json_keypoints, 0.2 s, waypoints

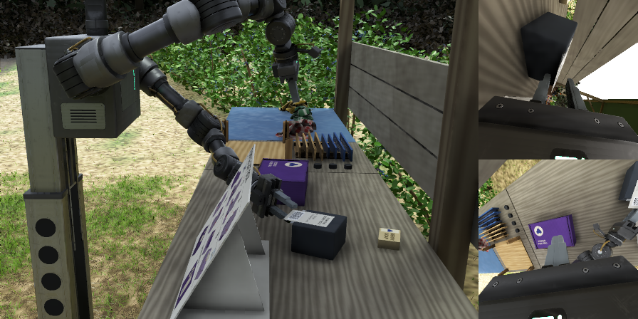R 629 -61 349, 26 26 -93, -17 -94 -30, 0. L 599 -286 82, 60 -78 -19, 18 -9 98, 31. Base. Camera 457 -1509 562, 1 96 -27, 100 -1 1
{"right": {"points": [598.5, -92.2, 460.9, 631.1, -52.0, 352.2, 627.7, -70.8, 346.1]}, "left": {"points": [526.7, -192.7, 104.6, 603.6, -288.4, 107.1, 594.2, -283.5, 57.0]}, "base": [0.0, 0.0, 0.000]}

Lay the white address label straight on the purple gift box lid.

{"right": {"points": [598.5, -92.6, 460.8, 631.1, -52.4, 352.1, 627.7, -71.2, 346.0]}, "left": {"points": [526.8, -192.9, 104.5, 603.0, -288.2, 104.1, 594.8, -283.9, 59.9]}, "base": [0.1, 0.0, 0.000]}
